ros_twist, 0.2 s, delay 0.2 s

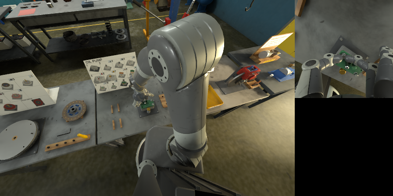R 366 267 83, 0 0 -100, 84 -55 0, 5, tips 0 -16 158, 30 110 168, 0 13 161, -30 111 168. Base. Head 8 60. Camera 6 166 791, 50 7 -87, 14 -99 0

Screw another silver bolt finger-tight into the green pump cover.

twist: {linear: {x: -0.001, y: 0.002, z: 0.000}, angular: {x: -0.04, y: -0.01, z: -1.11}}
gripper: {position: 0.000}
thumb: {thumb_x: 0.000, thumb_y: 0.000, thumb_z: 0.000}
index: {index_x: 0.000, index_y: -0.023, index_z: 0.013}
middle: {middle_x: 0.000, middle_y: 0.000, middle_z: 0.000}
ring: {ring_x: 0.000, ring_y: -0.023, ring_z: 0.009}
cmd_vel: {linear: {x: 0.000, y: 0.000}, angular: {z: 0.00}}
head: {pan: 0.00, tilt: 0.00}
